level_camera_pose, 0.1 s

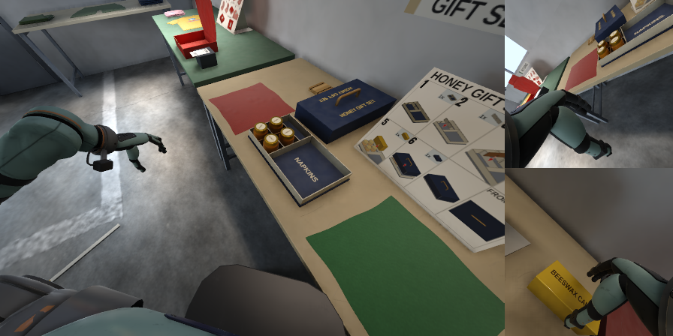R 738 423 -2, 0 100 0, 94 0 35, 71, tips 12 -3 105, 18 81 105, 3 81 105. L -302 367 302, 0 100 0, -46 0 -89, 63, tips 13 -1 105, 17 -78 106, 4 -77 105. Base. Camera 511, -3 81 58, 100 4 0
R685606250500600500594500535071t500500500i500500500m500500500 L425592325500600500454500411063t500500500i500500500m500500500 B500500500

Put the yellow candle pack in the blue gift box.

R684612250500600500593500536063t500504500i500495500m500495500 L425592325500600500454500411064
